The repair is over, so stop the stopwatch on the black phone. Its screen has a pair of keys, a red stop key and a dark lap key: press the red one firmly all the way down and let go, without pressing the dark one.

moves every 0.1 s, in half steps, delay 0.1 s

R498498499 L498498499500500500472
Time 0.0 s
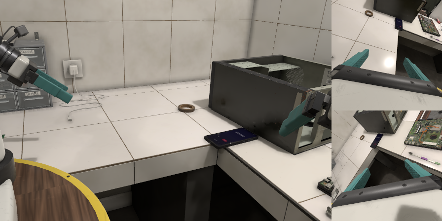C522 R564554344503566575590531469110e504447271 L436568436574563525540489409110e396445387

L511498498
L530500500500500503460
L554500505500502503460
L572500506501502506460
L587500507501502506500
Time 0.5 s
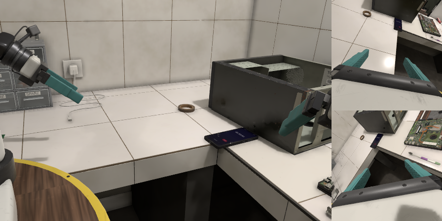C522 R564554344503566575590531469110e504447271 L447569438572565524540490409098e401444387

L594500507501502506460
L598502508500502507460
L600504509501502508460
L600506509502502507462
L598506508501500506500
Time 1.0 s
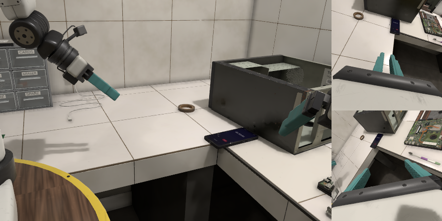C522 R564554344503566575590531469110e504447271 L474570441568569523538493408000e410444390

L599508510501500506500e528516533
L599510510500502507500e530522540
L596512511501502508500e539524541
L598514512502502507500
L596518511501502506500
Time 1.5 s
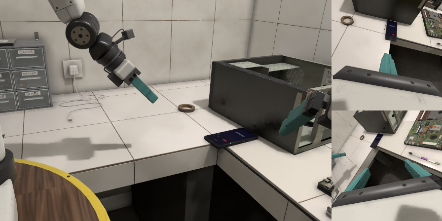C522 R564554344503566575590531469110e504447271 L502574444564574522537495407000e420450400

L596522511501502506500
L595528513502502507500
L594532514502502507500
L588538515501502506500
L583546516500500507500
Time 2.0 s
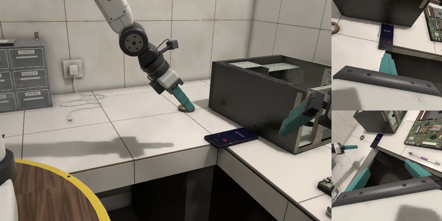C522 R564554344503566575590531469110e503447271 L528583448560578520535498406000e441459409

L573550516501500506500
L559548514502502504500
L539542511502500504500
L522532507502500504500
L510516503
